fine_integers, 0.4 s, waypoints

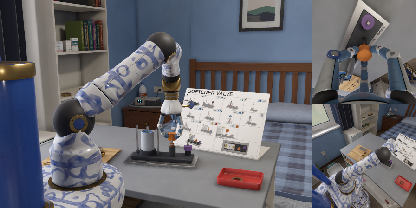R 596 -65 126, 0 0 -100, -98 -19 0, 31, tips 0 -23 146, 21 12 146, -19 12 146. Base. Camera -644 -573 510, 89 42 -19, 42 -91 -2
59646,-6516,12626,-24257,19938,-72,3080,0,-2291,14592,2130,1165,14625,-1948,1226,14608,0,0,0

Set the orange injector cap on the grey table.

53360,-7216,13626,-20536,23754,-1,1633,0,-723,13899,-70,-36,13425,163,42,13507,30,17,5
